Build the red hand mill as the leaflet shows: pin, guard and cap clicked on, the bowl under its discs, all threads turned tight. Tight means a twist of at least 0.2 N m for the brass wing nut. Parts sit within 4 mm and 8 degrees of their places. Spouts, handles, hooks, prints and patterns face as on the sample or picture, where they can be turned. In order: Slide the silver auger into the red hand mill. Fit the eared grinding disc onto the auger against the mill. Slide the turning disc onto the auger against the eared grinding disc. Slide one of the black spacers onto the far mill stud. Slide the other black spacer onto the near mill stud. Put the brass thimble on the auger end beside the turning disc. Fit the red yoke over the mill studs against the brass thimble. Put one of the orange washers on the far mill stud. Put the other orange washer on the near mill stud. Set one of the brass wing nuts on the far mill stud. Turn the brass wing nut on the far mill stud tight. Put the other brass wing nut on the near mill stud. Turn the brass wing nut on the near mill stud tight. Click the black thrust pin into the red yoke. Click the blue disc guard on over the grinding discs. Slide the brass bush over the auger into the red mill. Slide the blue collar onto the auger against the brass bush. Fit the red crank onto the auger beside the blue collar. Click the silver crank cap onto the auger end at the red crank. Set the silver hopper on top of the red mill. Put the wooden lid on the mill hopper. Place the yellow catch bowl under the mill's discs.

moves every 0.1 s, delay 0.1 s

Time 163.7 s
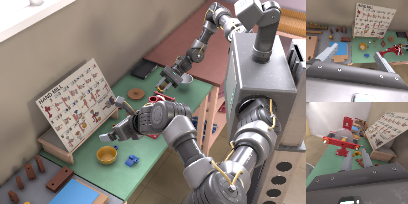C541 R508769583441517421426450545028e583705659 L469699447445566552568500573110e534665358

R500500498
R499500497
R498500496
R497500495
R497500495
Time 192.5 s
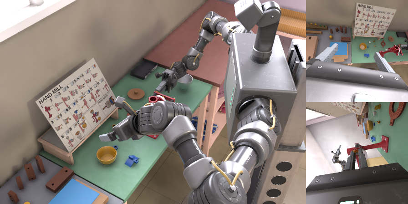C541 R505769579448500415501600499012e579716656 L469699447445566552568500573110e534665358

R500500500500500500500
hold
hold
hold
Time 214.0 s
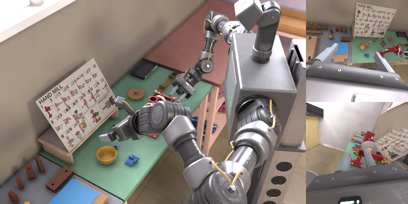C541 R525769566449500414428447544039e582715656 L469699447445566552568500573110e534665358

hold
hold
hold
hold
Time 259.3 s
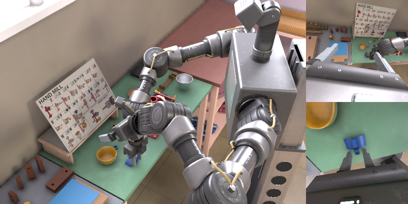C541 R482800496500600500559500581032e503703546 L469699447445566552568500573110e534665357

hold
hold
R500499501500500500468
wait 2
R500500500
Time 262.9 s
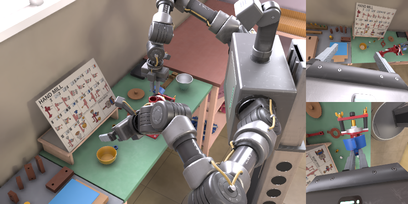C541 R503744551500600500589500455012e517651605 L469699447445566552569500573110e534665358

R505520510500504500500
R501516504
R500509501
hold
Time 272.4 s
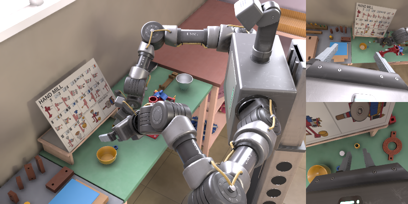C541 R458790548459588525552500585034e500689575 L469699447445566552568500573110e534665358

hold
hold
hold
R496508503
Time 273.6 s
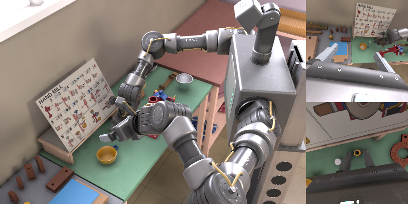C541 R452801552459588525552500586034e501701577 L469699447445566552568500573110e534666358

hold
R500500500500500500472
hold
hold
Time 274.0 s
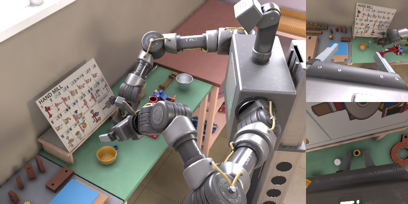C541 R452801552459588525552500586032e501701577 L469699447445566552568500573110e534666358

hold
hold
hold
R505490497 L501503506502503500460
R510479494 L502506514504507501460
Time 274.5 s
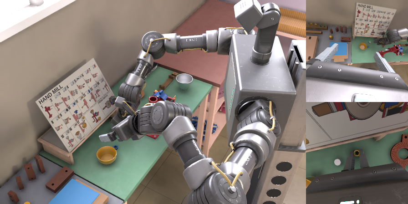C541 R452801552459588525552500586015e501701576 L469699447445566552568500573110e534666358

R513472492498502499500 L502509520506510501460
R514472493497503498500 L503511524507512501460
R512477494495505497500 L504513528509514501460
R509485496493508495500 L504514530509516501465
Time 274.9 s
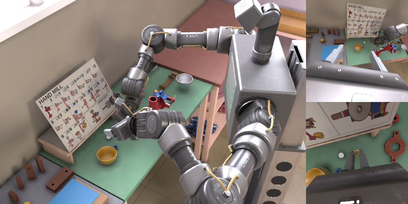C541 R457791549460589524554501584015e501693579 L470702455452561564578495563073e533671357

R506490498491510494500 L504515531509516501500
R505494499489512493500 L504514530510516502500
R505494499488513493500 L504514530510516502500e486514508
R505494499488513492500 L505514529510515501500e484515510
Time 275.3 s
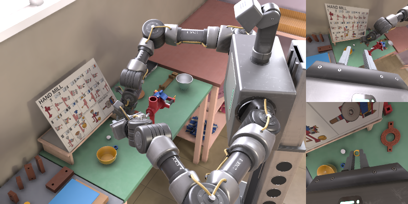C541 R461786548472595516567508573015e502690586 L472709469470548582591489539038e526680360

R505494498488512492500 L505514529509515501500e481518512
R506494498488513493500 L505514529509516501500e479518514
R505493498488513493500 L505513529510516501500e478517516
R505493498488513492500 L505513528510515501500
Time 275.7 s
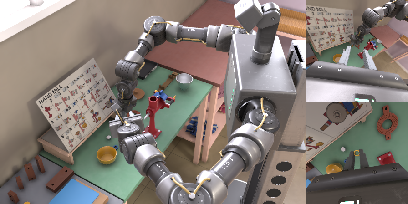C541 R463783547483598504580511560015e503690591 L474715480488538592597487519038e520685365

R505493498488513492500 L506514528509515502500
R505493498488513493500 L506515528509515502500
R504492497488513493500 L505514528509515501500
R505492497487513493500 L505514527509516501500
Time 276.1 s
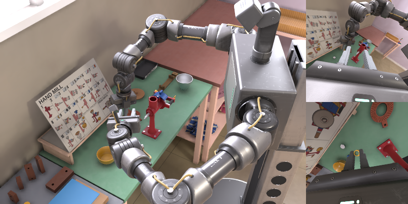C541 R465780546494599487592510539015e506692600 L476721494511523597599489491038e508695377

R504492498487512493500 L505513527510516501500
R504492498488512492500 L505514527509515501500
R504492498488513492500 L505514526509515501500
R504491497488513492500 L506513524509514501500
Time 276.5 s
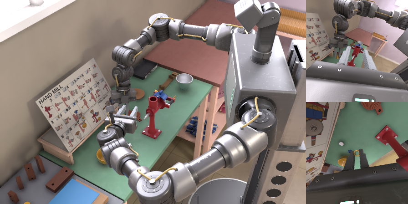C541 R467777545500596472597506522015e509695606 L478726504531512594595492470038e501702388

R504492497488513493500 L506511523508512501500
R504491497488513493500 L507509523506510501500
R504491498488513493500 L510507525504507501500
R504490498487513493500 L513504526503505501500
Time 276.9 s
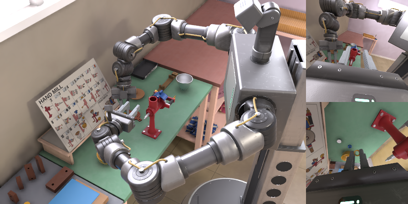C541 R468773543503588453600496499015e514700615 L481732516549501587587499451038e494710406

R505489498487512493500 L511501521
R508486498488512493500 L508500514
R511483498488513493500 L505500507
R514479498487513493500
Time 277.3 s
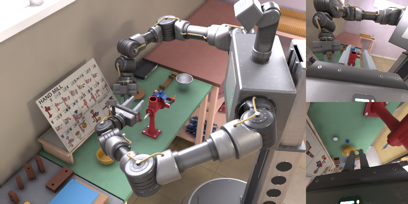C541 R470769543502579439598486484015e519704621 L485733523552500585585500448038e493712410

R517475499487513494500e527509529
R520473500487513494500e530507530 L500499500
R524469500486513494500
R526465500486513495500
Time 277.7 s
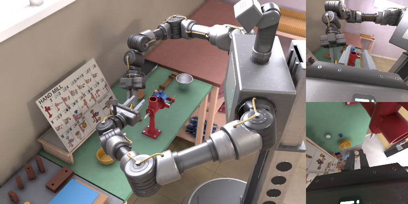C541 R477759542495567426591472469015e530708633 L486733524552500586586500448038e493712411

R529463501487512495500
R529463501487512495500
R525466500488511496500
R519472497490509496500
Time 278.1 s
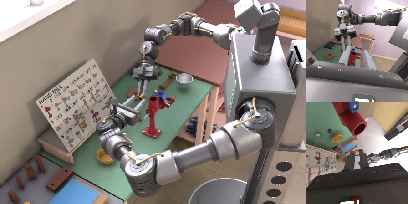C541 R489743543484552416581459459015e546710645 L486733524552500586586500448038e492712410

R510479489492507497500
R501485482494505498500
R495492482497503499500
R493497485
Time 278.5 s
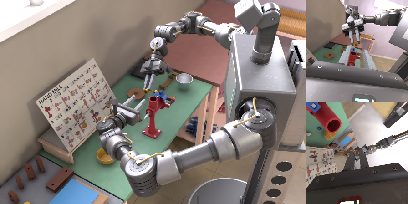C541 R494733539476542413575450455015e550711647 L486733524552500586586500448038e492712410

R495499492e491499495 L500500500
Re497497499
hold
hold
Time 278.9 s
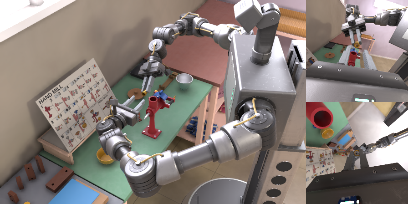C541 R492733535475542413574450455015e547711645 L486733524552500586586500448038e492712411

hold
R500500499
hold
hold
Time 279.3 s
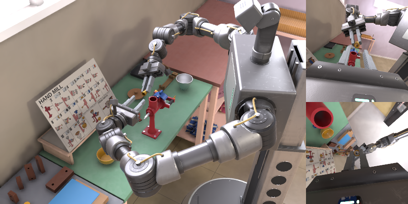C541 R492733534475542413574450455015e547711645 L486733524552500586586500448038e493712411

L504499507
L508499514
L509499516
L508499515
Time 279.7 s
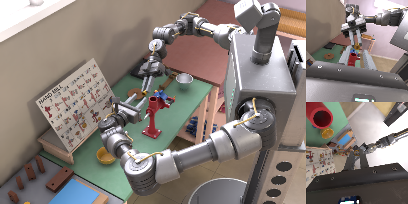C541 R492733534475542413574450455015e547711645 L488733528552500586586500448038e492713412

L508499512
L506499509
L503499505
L501500502
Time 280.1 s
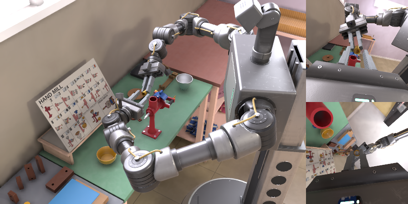C541 R492733534475542413574450455015e546711645 L490732532552500586586500448038e491713416

hold
hold
L500500500500500500471
hold
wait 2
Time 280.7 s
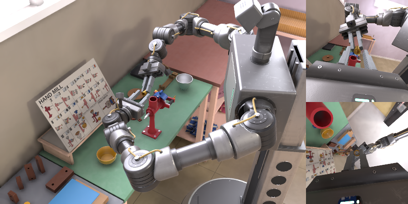C541 R492733534475542413574450455015e546711645 L491732533552500586586500448034e491714416

hold
hold
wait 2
R500500500500500500517
hold
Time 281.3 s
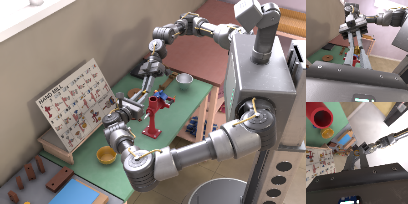C541 R492733534475542413574450455015e547711645 L491732533552500586586500448019e491714416

hold
hold
hold
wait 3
R506500509 L495500491
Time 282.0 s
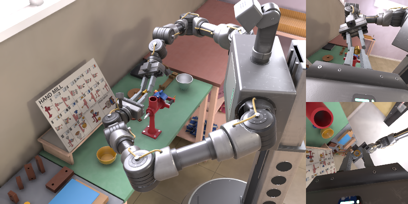C541 R492733534475542413574450455032e547711645 L491732533552500586586500448019e491714416

R512499520 L490503483499500499500
R517497530500499501500 L490510481499500498500
R517495535501498502500 L492519484498500497500
R512492533502496505500 L493531488497500495500
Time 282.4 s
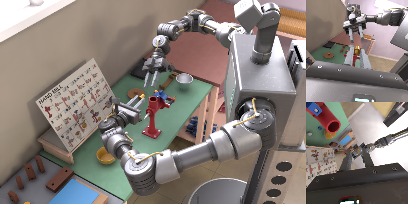C541 R497732544475542413575451455032e555709650 L487735526552500586586498448019e492714413

R503487529503494508500 L494540490496501493500
R495481526505492510500 L495547490495501491500
R491478524506490511500 L494548489495500491500
R489476523507489513500 L495544491495499492500
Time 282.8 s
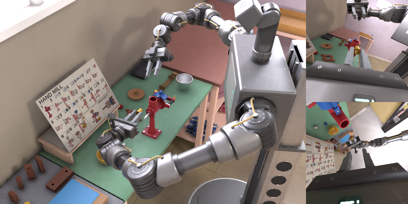C541 R498726557478544413584463460032e564703655 L484753522552500585584485448019e494721414

R489477521507489513500 L498536496496500494500
R490479520507489513500 L503527503497500496500
R491481518507489513500 L507519511498500497500
R493484515508489513500 L508509513
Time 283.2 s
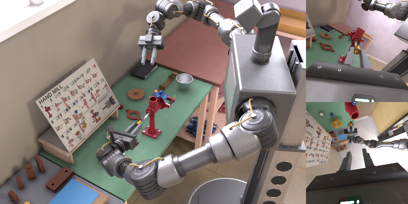C541 R493716566483549414595484473032e562697655 L484767521552500585583476449019e496729419

R495487512508489513500 L508503512499500499500
R496491509508490513500 L504500507
R497494507508490513500
R498496504509489513500
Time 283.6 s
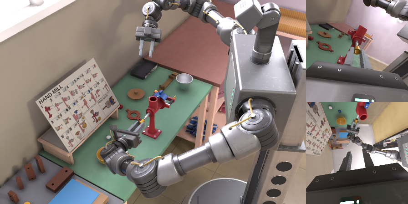C541 R491711571486556418599506487032e557691653 L486769525552500585582474450019e497731422

R499497502509489513500e492486495
R499498502509490513500
R499499502509490513500
R499499502509490512500
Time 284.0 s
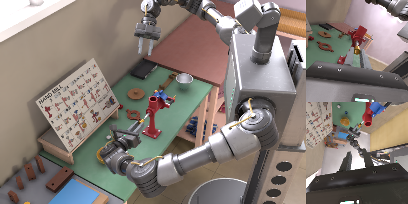C541 R491710572487564424597525505032e554686652 L486769525552500585582474450019e497731423

R499498503509490512500
R499498503509490513500
R499498502509490513500
R499498502509489513500e499486498
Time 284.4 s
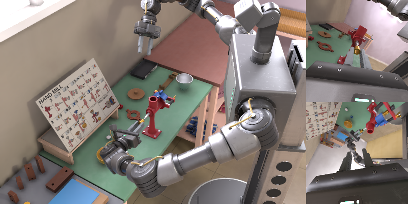C541 R490709573486571431588541524032e552682650 L486769525552500585582474450019e497731423

R499498502508489512500
R498497502508490512500e501485498
R498497502509490513500
R499497503509490513500
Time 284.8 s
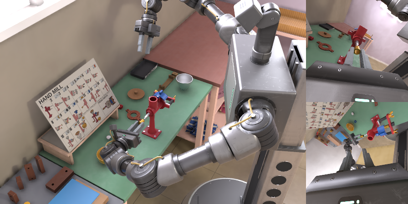C541 R489708574482576438574552543032e552676650 L486769525552500585582474450019e497731422

R499498503509490513500e503488499 L501500500
R498498503509490513500
R498497502508490512500
R498498502508489512500
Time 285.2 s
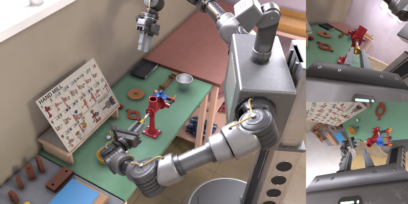C541 R489708576476580445556558560032e553671649 L487769525552500585582474450019e497731423

R497497502509489513500
R498497502509490513500
R499497502509490513500
R498497503509490512500
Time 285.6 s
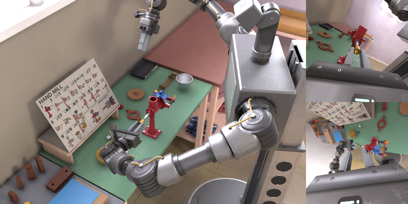C541 R488706576469582451534557575032e553670649 L486769525552500585582474450019e497731422

R498497503508490512500
R498497502508490513500
R498496502509490513500
R498496502509489513500
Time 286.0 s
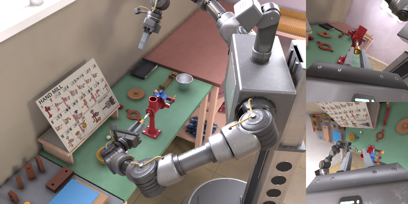C541 R487705578461581457512551585032e554669649 L486769525552500585582474450019e497731422

R497496501509489513500e506498503
R497497502508490512500e507498503
R498496502508490512500
R498496501508490513500
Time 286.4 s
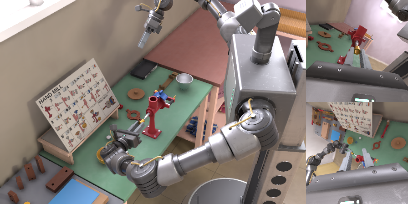C541 R486704578452578460489540591032e556668650 L487769525552500585582474450019e497731422

R498496501509490513500
R498496502509490513500
R498496502508490512500
R498496501508490512500
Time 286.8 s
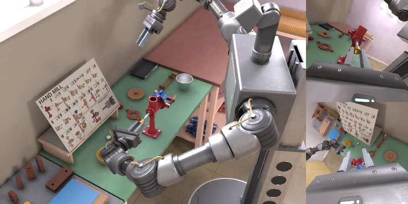C541 R485702579443573462466521592032e559669652 L486769525552500585582474450019e497731422

R498496501508490512500
R498496501508491511500
R498497501506492510500
R499498500504494507500
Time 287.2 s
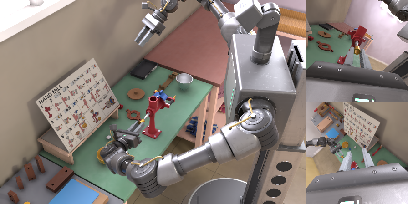C541 R484700580437568462453506588032e561671653 L487769525552500585582474450019e497731422

R500498500503497504500
R500499500502498502500
hold
hold
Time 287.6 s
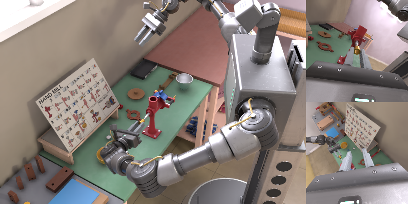C541 R483700580435566461449500586032e563672654 L486769525552500585582474450019e497731422

hold
L500499501
L501499503
L502499505
L503499505
L503499505
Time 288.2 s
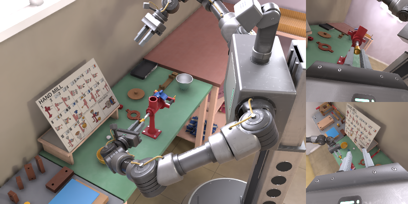C541 R483700580435566461449500586032e563672654 L487769526552500585582474450019e496731423

L503500505
L503500505
L503500505
L503500505
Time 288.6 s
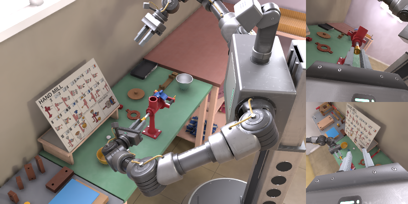C541 R483700580435566461449500586032e563672654 L488769529552500585582474450019e496731424

L503500504
L503500504
L503500504
L504499505
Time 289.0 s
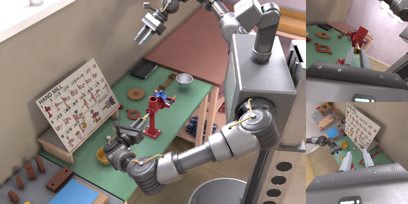C541 R483700580435566461449500586032e563672654 L489769531552500585582474450019e496732425

L503499505
L503500505
L503500504
L503500504
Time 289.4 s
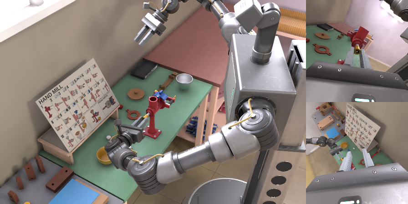C541 R483700580435566461449500586032e563672654 L491769533552500585582474450019e497732426

L503500505
L503500505
L503500505
L503500504
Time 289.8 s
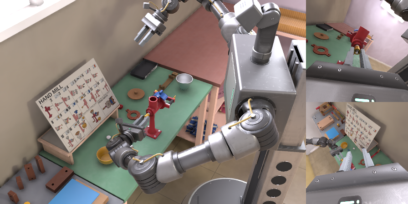C541 R483700580435566461449500586032e563672654 L492769535552500585582474450019e497732427

L503500504
L503500505
L503499505
L503500505
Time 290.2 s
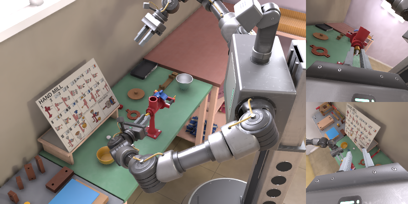C541 R483700580435566461449500586032e563672654 L493769537552500585582474450019e497733429

L503500505
L503500505
L503500504
L502500503
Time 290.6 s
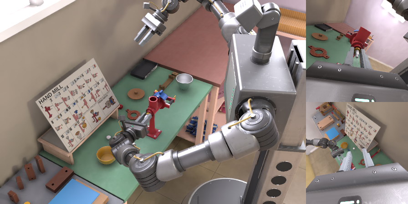C541 R484700580435566461449500586032e563672654 L494769539552500585582474450019e497733430

L501500502
hold
L501500501
hold
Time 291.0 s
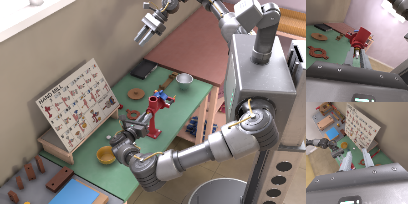C541 R483700580435566461449500586032e563672654 L495769540552500585582474450019e497733430

L501500501500500500514
hold
hold
hold
hold
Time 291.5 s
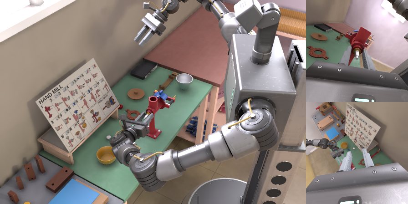C541 R483700580435566461449500586032e563672654 L495769540552500585582474450033e497734430

hold
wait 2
L494499490500500500507
L488499480
L483500472
